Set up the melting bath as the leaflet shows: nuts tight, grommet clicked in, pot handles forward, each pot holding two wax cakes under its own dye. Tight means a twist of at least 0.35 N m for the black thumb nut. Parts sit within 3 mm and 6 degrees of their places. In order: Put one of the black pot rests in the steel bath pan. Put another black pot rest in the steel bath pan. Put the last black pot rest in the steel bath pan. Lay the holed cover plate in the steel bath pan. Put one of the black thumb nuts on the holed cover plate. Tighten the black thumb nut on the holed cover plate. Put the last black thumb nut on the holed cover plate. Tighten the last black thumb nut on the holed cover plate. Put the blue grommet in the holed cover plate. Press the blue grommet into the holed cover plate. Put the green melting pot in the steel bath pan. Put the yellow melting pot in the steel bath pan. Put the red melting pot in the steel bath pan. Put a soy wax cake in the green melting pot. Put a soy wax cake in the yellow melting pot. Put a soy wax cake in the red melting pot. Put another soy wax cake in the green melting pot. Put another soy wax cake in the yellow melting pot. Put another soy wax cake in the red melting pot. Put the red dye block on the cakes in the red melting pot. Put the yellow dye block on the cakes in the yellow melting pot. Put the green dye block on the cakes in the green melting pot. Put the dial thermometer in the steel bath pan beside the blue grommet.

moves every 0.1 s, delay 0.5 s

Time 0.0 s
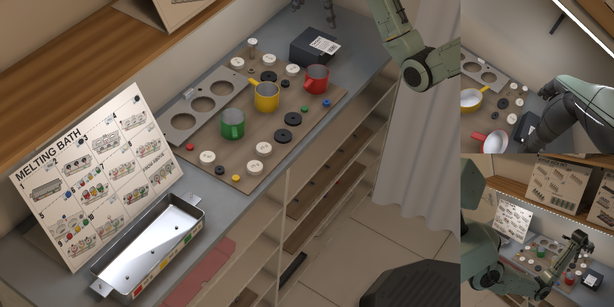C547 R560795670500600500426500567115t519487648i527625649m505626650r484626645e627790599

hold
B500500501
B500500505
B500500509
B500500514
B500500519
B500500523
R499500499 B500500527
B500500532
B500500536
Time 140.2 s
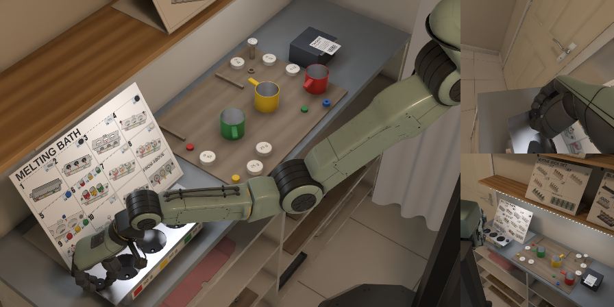C547 R420839468501600499400501499016t516539647i530575649m507573648r486549571e532787495

R498499500500521500500t517546476r500501500
R499499501501513500500
hold
Rt520546476i497480492m499479490
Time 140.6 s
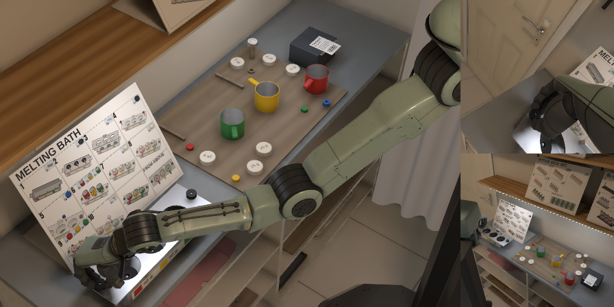C547 R420839467500600500410500544015t512540647i530573649m507574648r486550568e530781487

hold
Rt515534486i497486495m500485493
Rt504510498i498495499m501497499
R498498501t499499500i499500500m501502501
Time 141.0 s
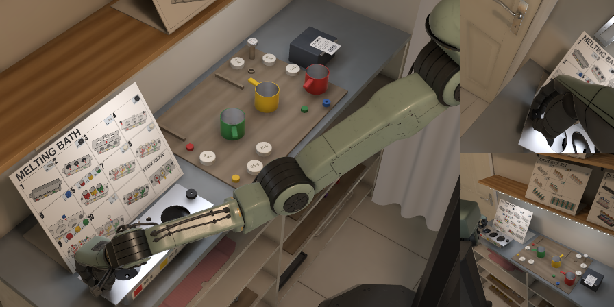C547 R419839467500600500426500567015t511540647i530573648m507574648r486552567e524770481

R498499501i499500500
R499500501500499500500t500500499i499501499m501502499
R500500501500491500500t500501499i500501499m501502499
R500500501500482500500t500499499i500504500m501505500
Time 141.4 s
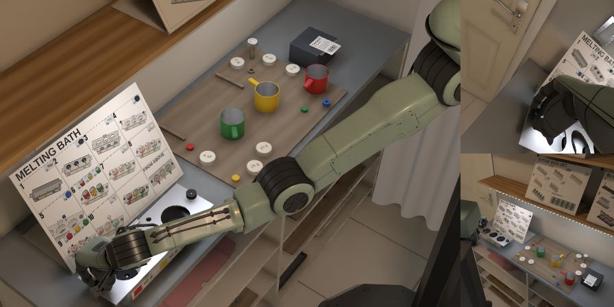C547 R420839467500600500426500567014t512540647i531573649m506572648r486552567e524770481

R500499501500478500500t504493500i500510501m501510501r500498504
R500499501499478500500t507488501i500512501m501512501r500497507
R500500500499476500500t507491502i500509501m500507501r500497508
R500501500500472500500t505496502i500503501m500502501r500499507
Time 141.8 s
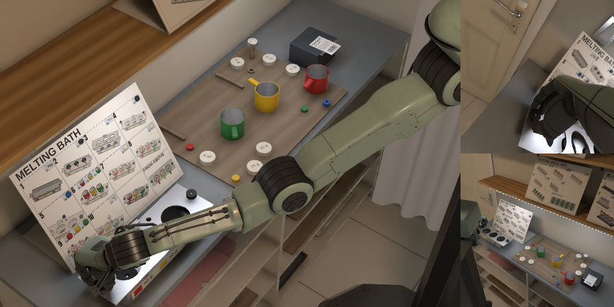C547 R419839467500600500426500567019t510536647i530574649m507574648r486552567e524770481

R500501500500470500500m500499501r500500505
R500500500499469500500t502501500i500498500
R500500500499469500500r500500502
R499500501499470500500i500499500
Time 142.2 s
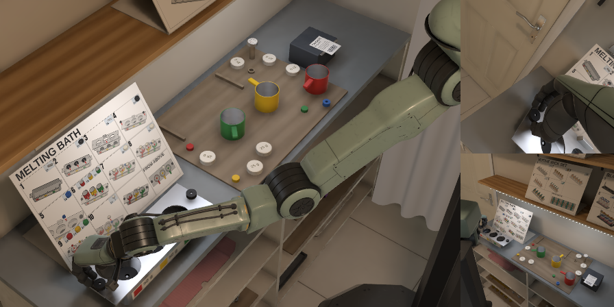C547 R419838468500600500409500542035t514530647i530583649m508584649r486550571e530781487

R500500501499476500500
R500499500498488500500
hold
hold
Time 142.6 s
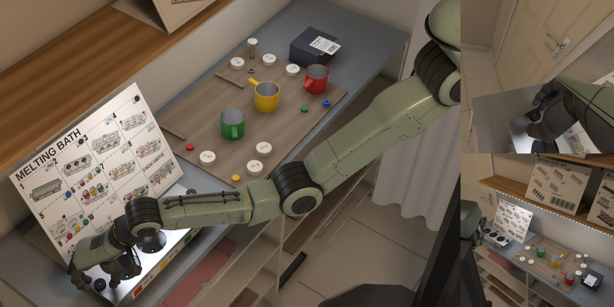C547 R419839467500600501400500498041t519526649i530586650m508586650r486549578e532787494

hold
hold
hold
hold
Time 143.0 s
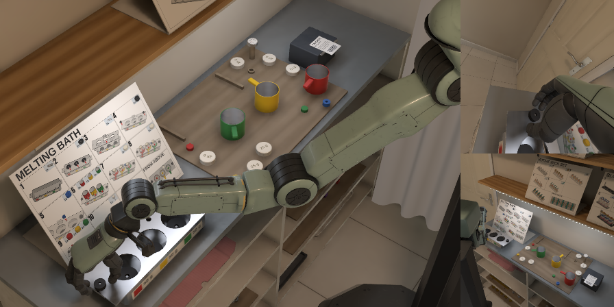C547 R419838468500600500406500465040t519526648i530585650m508586650r486549579e530786499

Rt500502500i500497500m500497500
Rt500506500i500493500m500493500
Rt500509500i500490500m500490500
Rt500511500i500489500m500489500
Rt500510500i500495500m500495500
Rt500498500i500495500m500495500
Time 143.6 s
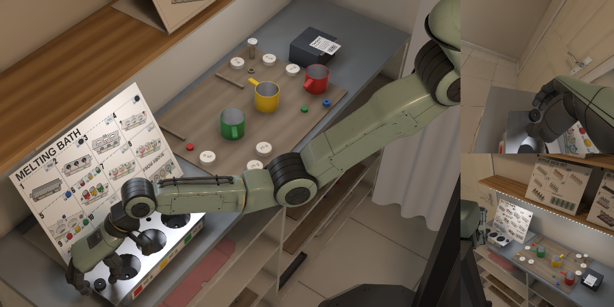C547 R419839468500600500406500465040t519526648i530585650m508586650r486549579e530786499

Rt501515495i499492497m500493496r500500499
Rt504534486i497482493m499483492r500500496
Rt507551475i496475489m498477487
Rt507549475r500500496
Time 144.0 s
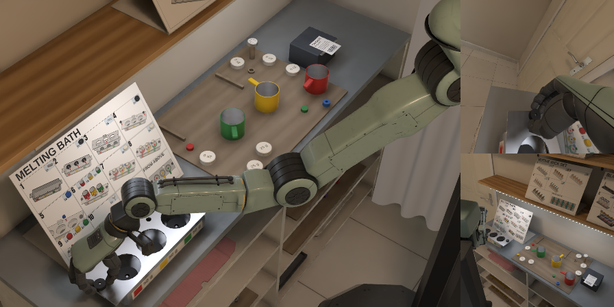C547 R419839468500600500406500465022t519534649i531575650m508575650r486549579e530786499

R499499500500506500500t506549475i496475489m500477488r500500497
R499499500500518500500i496474488m503481490r500500497
R499499499500527500500m502482491r500501497
R501499497501530500500t503547477i494475489m497482491r500501497
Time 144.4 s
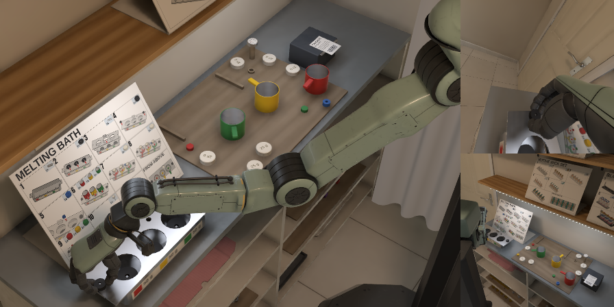C547 R419839468500600500406500465018t520536648i530572650m508573649r486549577e530786499

R500499497501531501500t504542480i489481492m497484492r500501497
R500499497500531501500t506536485i490485494m496484493r500501497
R500499500500531500500t511532488i495485495m498485494r500501497
R500499502501527500500t515530489i496486495m499483493r500501498
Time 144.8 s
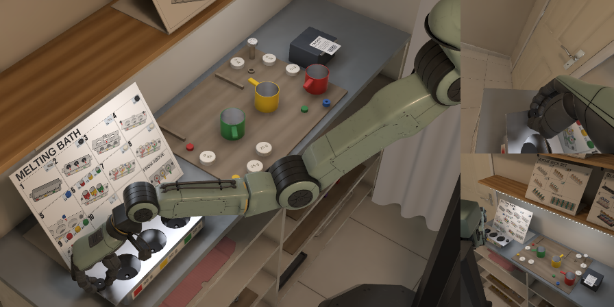C547 R419839469500600499401500483014t521537648i536571649m510570648r486549573e531787498

R500499502501515500500t516529489i496487495r500501498
Rt517528490i496489495m499485494r500501499
Rt518528490
R501499502t518529490i497488495m499484494
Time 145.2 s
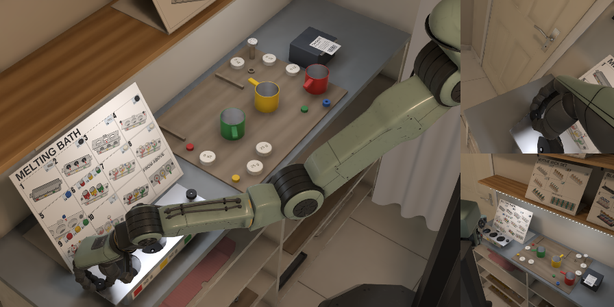C547 R419839467499600499404500529014t510539647i531569649m508574649r486550569e532786491

Rt511518495i498492497m499490496
Rt501503499i499498499m500498499
R500498501500501499500t499500500i499500500m500501500
Rt499500500i499501500
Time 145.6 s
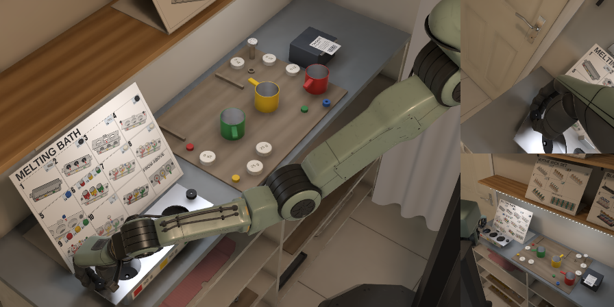C547 R419839467499600500411499546014t511538647i531569649m508574649r486552567e530781486

R501495502t500499500m500501500
R501489502i500501500
R501484502t500497499i500503499m500504499
R501483500t504494500i499509499m500507500r500498505
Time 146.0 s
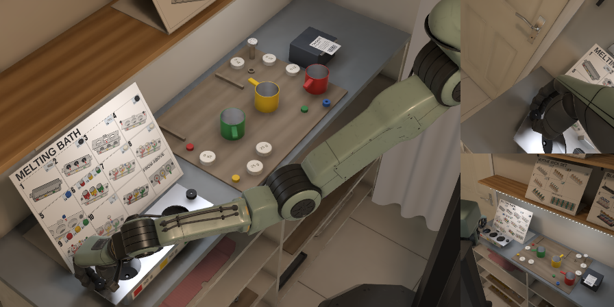C547 R419839467499600500411499546016t511537647i532570649m508574649r486552567e530781486

R501487500t506491501i499513500m500510500r500498506
Rt507493502r500499506
Rt505496501r500499507
Rr500499506
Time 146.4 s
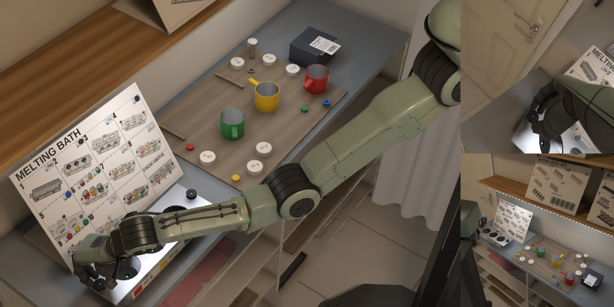C547 R419835468500600500412500547019t511536647i532572650m508576649r486552567e529780486

R500499500r500499505
Rt501500500
R500500499500499500500
R500502500500489500500r500500501
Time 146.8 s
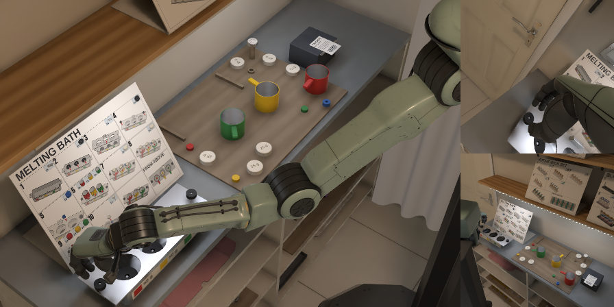C547 R419831468500600500412500547039t517527648i531585649m508586649r486550573e529780486

R500503500500476500500
R500504501500469500500
R500504501499468500500
R500504501499468500500
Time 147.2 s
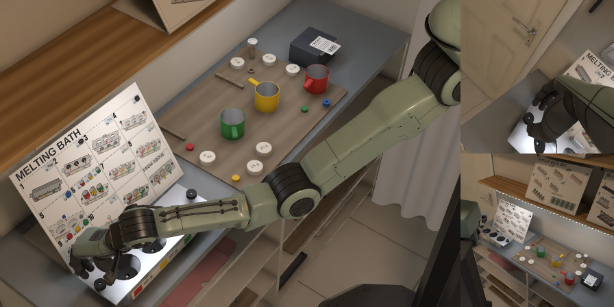C547 R419831468500600500412500547040t519527648i531585649m508586649r486549579e529780486

R500505501499468500500
R499504500499468500500
R499503501499469500500
R500503501499470500500
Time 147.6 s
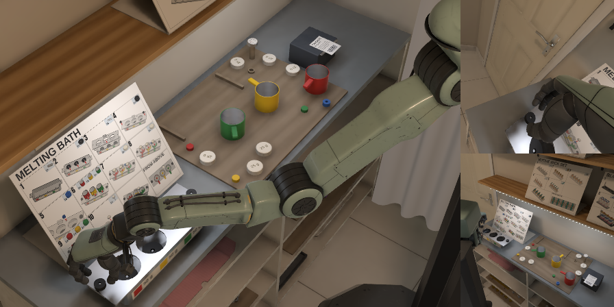C547 R419832467500600501401500512040t519527648i531585649m508586649r486549580e532785491

R500504501499473500500
R500506500499485500500
R500508500
R500507500
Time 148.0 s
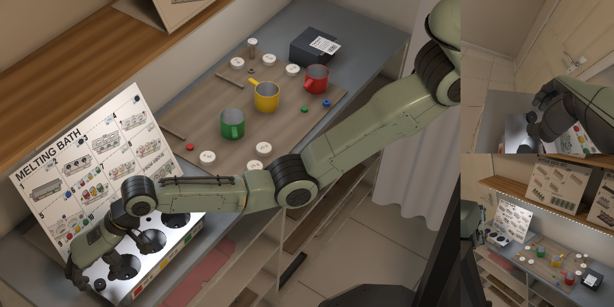C547 R419834467500600501406501465040t519527648i531585649m508586649r486549580e530786498

R500504500
hold
hold
hold
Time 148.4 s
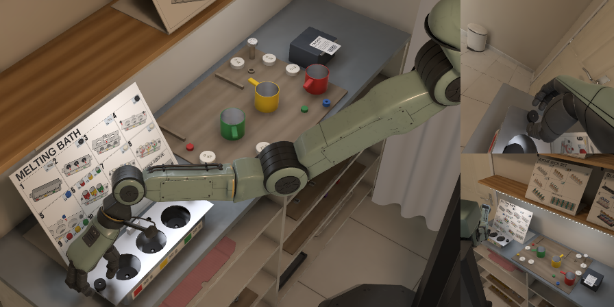C547 R419837467500600500421500438040t519527648i531585649m508586649r486549580e525780502

hold
hold
hold
hold
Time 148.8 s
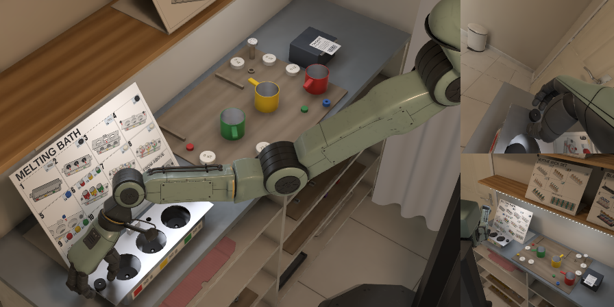C547 R419838468500600500421500439040t519527648i531585649m508586649r486549580e525780502

Rt500502500i500499500m500499500
Rt500505500i500496500m500495500
Rt500509500i500492500m500492500
Rt500511500i500490500m500489500
Rt500510500i500490500m500489500
Rt501505498i499499499m500498499r500500499
Rt502522492i498493497m499493496r500500497
Rt505540481i497485493m499484490r500500496
R499499500500503501500t506546477i497480492m499479490
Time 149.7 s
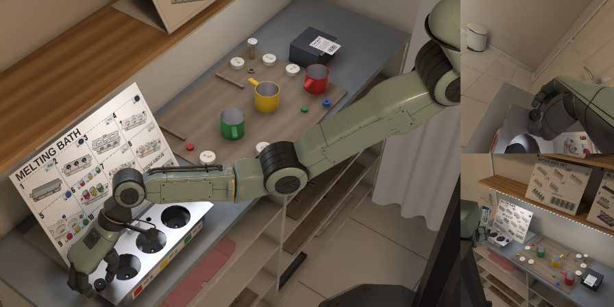C547 R419838467500600500421500439028t519533648i531580650m508580649r486549580e525780502

R499498500500515501500m499480490r500500497
R498498499500526500500t506545477i497478492m498478490r500500497
R498498500500530500500r500500497
R497498501501531501500r500501497
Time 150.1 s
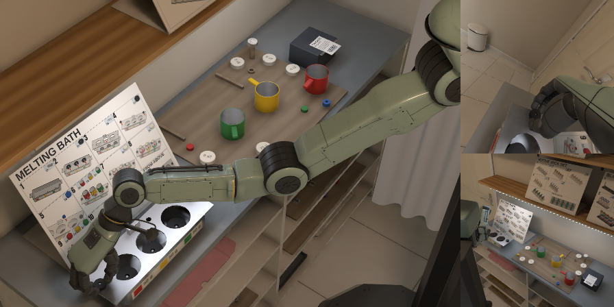C547 R420839468500600500421500439018t520538648i530575649m508576649r486549578e525780502

R497498502501532501500t514544477r500501497
R498498502500532501500
R499498502501532500500t519544477i497483492r500501497
R500498502501531500500
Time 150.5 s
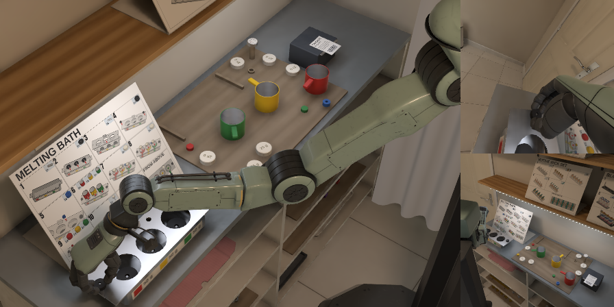C547 R420839467501600500408501461015t514540647i530573648m506575648r487549574e529785500

R500498503501521500500t520544477m502476488r500501497
R501498503501509500500
Rt523544477r500501499
hold
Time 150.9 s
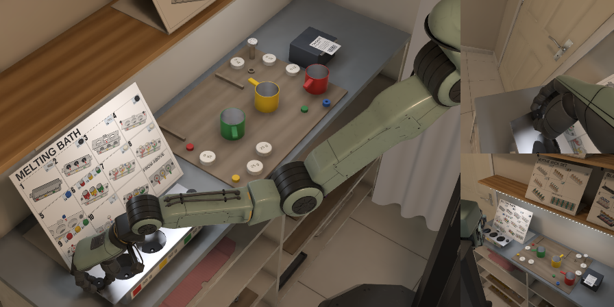C547 R419839467500600499400500506013t509541646i530570648m505576649r486550571e533787494

Rt520539482i496484494m496478490
Rt508517495i498493498m498490497
R501497502t499500500i500499500m500500501r500499500
Rt500499500i500500499m501500500
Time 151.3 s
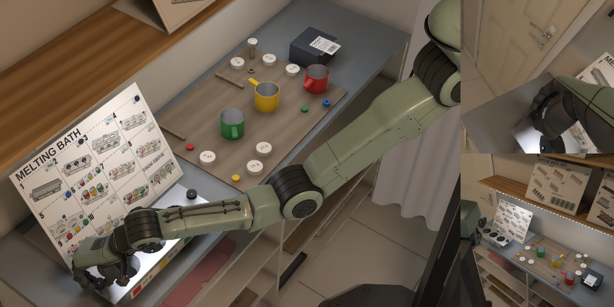C547 R419839467499600500405499530014t508541646i531570648m511577649r486551567e532785489

R501496502i500501499m501500499
R502492501t500500499i499500499m500501499
R501486500t500499499i499501499m500502499
R501484499t502493501i499506501m500506500r500499502
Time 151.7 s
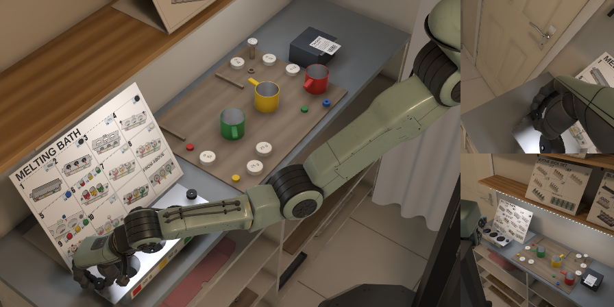C547 R419839467499600500405499530015t509540646i532571648m510577649r486552568e532784489

R500485499t506488502i500512502m499509501r500499506
R500491500t508490502i500511502m498507501r500500508
R500496500t507493502r500499507
Rt505498501i499502500m498500500r500499506
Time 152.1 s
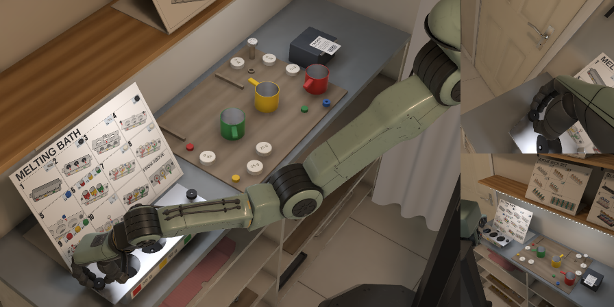C547 R419836468499600500405499531018t509539646i532573648m511578649r486551568e532784489

Rt503499501m499499500r500499504
R501500501t502503500r500500503
R507497508500502500500i500497500m500496500
R515493518500505500500t501511498m500496499r500500499
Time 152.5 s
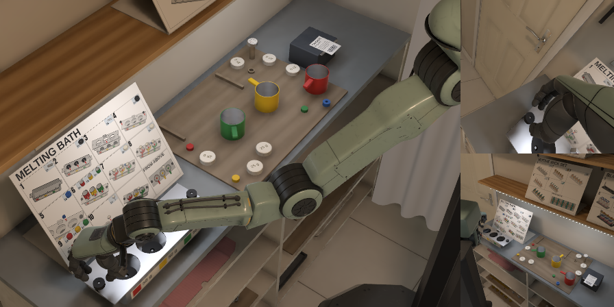C547 R419831468499600500405499531038t515528648i531585650m509587650r486550574e531784489

R524493528500509500500t501500500i500501500m500499500r500499500
R531495536500511499500t500499500i500499500m500499500
R534498540500512499500t501510498i499494499m500494499r500500499
R535500540500512499500t500498500i500501500m500500501r500500501
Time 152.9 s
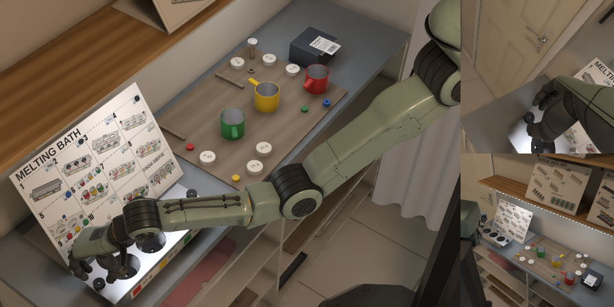C547 R420831468500600500405500531039t519528649i530585649m508586650r486549579e531784489

R535501541500513499500t500498500i500501500m500501500
R536500542501513499500t499493502i501502501m500503501r500500501
R536500542501513499500
R536501543501513498500
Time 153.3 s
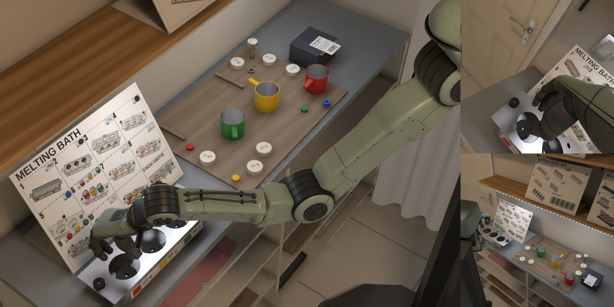C547 R431828481499600500410499544034t520530648i530584649m508583649r487548579e539793494

R536501543500513498500
R536501543500513499500
R537500542501513499500
R537500542501513499500
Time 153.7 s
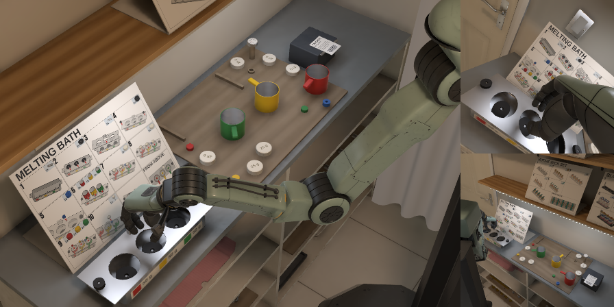C547 R447828498499600500420499560034t519530649i531583650m508583650r487548580e550804500

R536500542501513499500
R536501543501514499500
R536501543500514499500
R536501542500513499500
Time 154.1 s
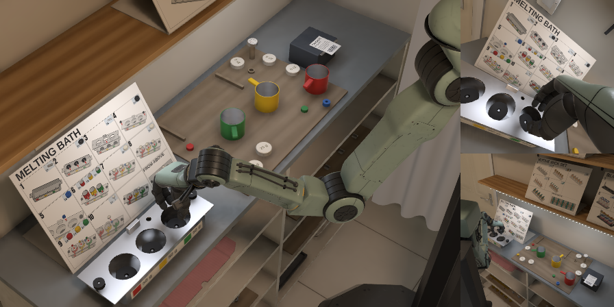C547 R463828516499600499433500574034t519530649i531582650m508583650r486548580e561811507

R537500542501513499500
R537500543501513499500
R536500543501513499500
R536500542501513499500
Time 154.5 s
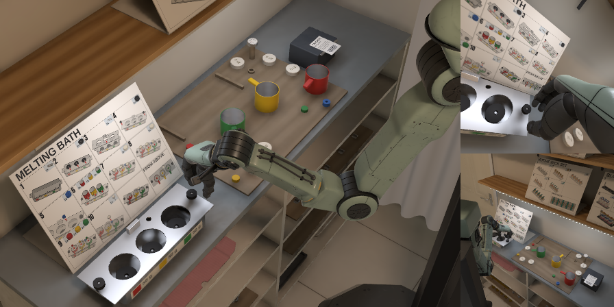C547 R480828534499600500449500586034t519530649i531582650m508583650r486548580e571816512

R537501542500513499500
R537501542500513499500
R536500542501513499500
R536500542501514499500
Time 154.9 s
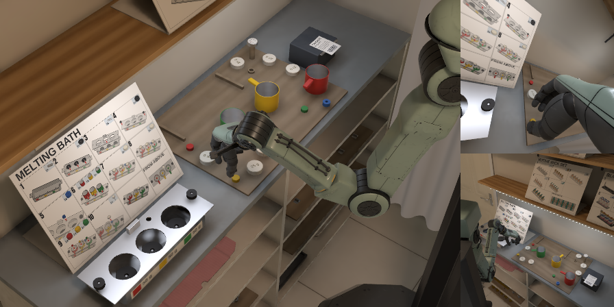C547 R496828552499600499466500594034t519530649i531582650m508583650r486548580e580819516

R536500542501514499500
R536500542501513499500
R537500543501513499500
R537500543501513499500
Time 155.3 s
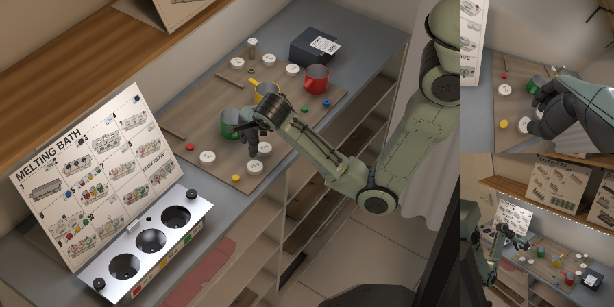C547 R512828570499600499485501599034t519530649i531582650m508583650r486548580e588820519

R536500543501513500500
R536500542501513500500
R537500542501513499500
R536500542501513499500
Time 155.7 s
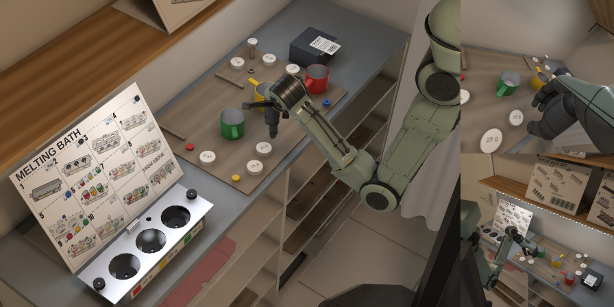C547 R528828588500600499505501600034t519530649i531582650m508583650r486548580e591821522

R536501542501513499500
R536502542501513499500
R535503541502513499500
R534506539502512499500
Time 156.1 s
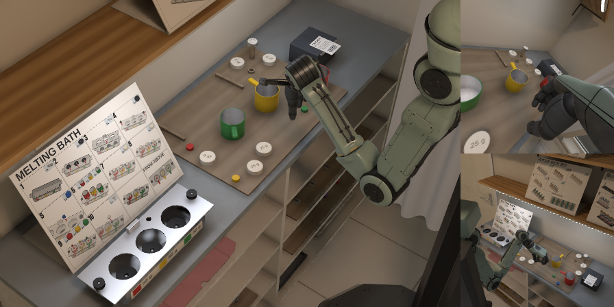C547 R545828606499600499524502597034t519530649i531582650m508583650r486548580e593820527

R527509532501510499500
R519512522501507499500
R510509512501504499500
hold
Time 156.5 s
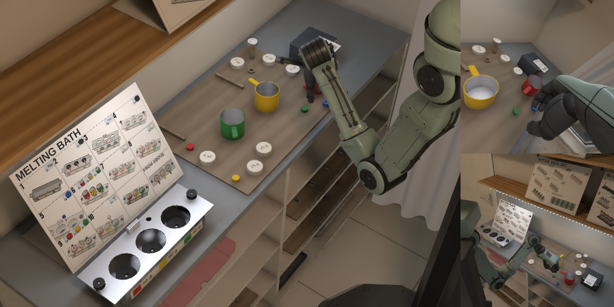C547 R561829624499600499542501591034t519530649i531582650m508583650r486548580e592819535

hold
hold
hold
hold
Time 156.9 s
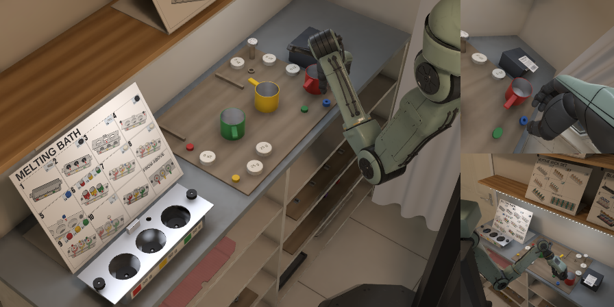C547 R571833636500600499554501584034t519530649i531582650m508583650r486548580e593817541

hold
R500511501
R500523501
R501529500
R500530500
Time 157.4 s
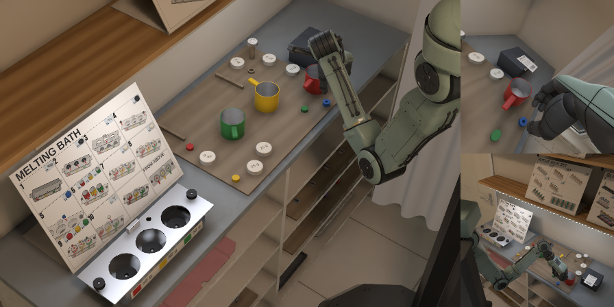C547 R572833636500600500554500584034t519530649i531582650m508583650r486548580e593817541

R500526500
R500517500
R500508500
hold
